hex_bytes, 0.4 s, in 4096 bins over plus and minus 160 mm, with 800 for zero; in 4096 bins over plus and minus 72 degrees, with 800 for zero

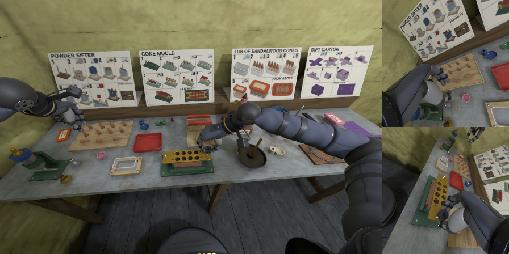R 73 447 317, 0 100 0, -98 0 17, 22, tips 15 26 124, 24 64 125, 6 64 125, -10 43 56, -22 41 51. L -422 340 350, 0 100 1, 42 0 -91, 22, tips 15 -29 124, 24 -65 126, 6 -66 125, -10 -40 66, -21 -39 59. Base. Camera 550, 0 70 71, 100 0 0

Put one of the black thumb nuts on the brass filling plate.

7FF804871800800800EC1800800800800800800800800800800800800800800800800800800800800800C49800800800800800800800800800800800800800800800800800800
